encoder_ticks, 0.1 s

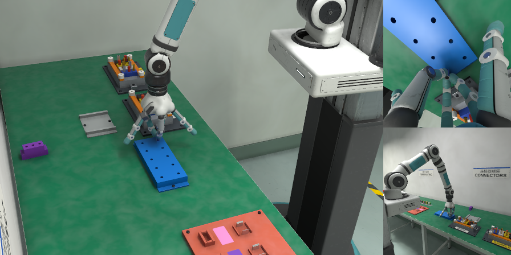R joints 4 48 109 1 23 84, 544 -28 50, 0 0 -100, 3 -100 0, 5, tips 0 -11 146, 105 -34 136, 6 8 147, -7 8 146, -109 -36 133. Torso joints 783. Base. Camera 797 1233 884, -23 -81 -53, -97 26 3
2088,2592,3288,2055,2312,3008,5,0,-11,146,105,-34,136,6,8,147,-7,8,146,-109,-36,133,783,0,0,2048

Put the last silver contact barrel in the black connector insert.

2088,2588,3289,2055,2314,3008,19,0,18,123,102,-33,138,-11,-15,125,10,-13,127,-102,-34,138,783,0,0,2048
